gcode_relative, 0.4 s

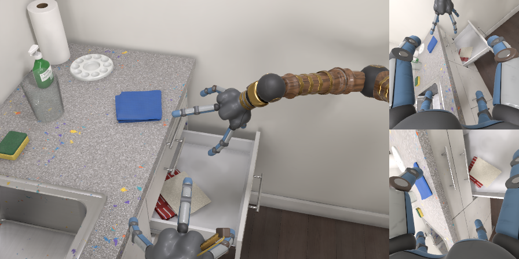R 695 -439 468, 66 -15 -73, -31 84 -45, 190, tips 0 -105 179, 146 0 157, 0 105 179, -146 0 158. L 655 61 600, 18 -84 -50, -98 -15 -10, 195, tips 0 110 179, 110 0 179, 0 -110 179, -110 0 179. Camera 502 565 1418, 17 -70 -69, -97 -22 -1

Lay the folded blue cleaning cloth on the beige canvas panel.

T1 G91 G1 X58.6 Y-18.5 Z53.0 A6.8 B3.0 C-2.3 S189.5
